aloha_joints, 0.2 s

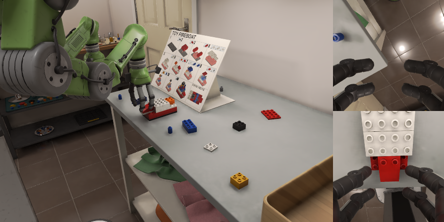R joints -34 -26 77 55 130 135 -97, 398 17 62, -1 0 -100, -15 -99 0, 47, tips 19 -31 146, 18 32 147, -18 29 146, -18 -29 146. L joints 29 -30 66 78 117 152 48, 379 360 76, 0 0 -100, -76 65 0, 37, tips 18 26 130, 18 -26 131, -18 -26 130, -18 26 131. Torso joints 709. Base. Camera -69 -765 469, 54 72 -44, 78 -62 -7
[0.498, -0.518, 1.158, 1.353, 2.041, 2.645, 0.830, 0.29, 0.018, 0.026, 0.130, 0.018, -0.026, 0.131, -0.018, -0.026, 0.130, -0.018, 0.026, 0.131, -0.593, -0.447, 1.336, 0.956, 2.269, 2.349, -1.699, 0.37, 0.019, -0.031, 0.146, 0.018, 0.032, 0.147, -0.018, 0.029, 0.146, -0.018, -0.029, 0.146, 0.709, 0.000, 0.000, 0.000]

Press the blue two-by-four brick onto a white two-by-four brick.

[0.498, -0.518, 1.157, 1.353, 2.041, 2.645, 0.831, 0.29, 0.018, 0.026, 0.130, 0.018, -0.025, 0.130, -0.018, -0.026, 0.130, -0.018, 0.027, 0.130, -0.570, -0.462, 1.390, 0.951, 2.223, 2.414, -1.698, 0.35, 0.019, -0.030, 0.146, 0.018, 0.031, 0.147, -0.018, 0.029, 0.147, -0.018, -0.030, 0.146, 0.709, 0.000, 0.000, 0.000]
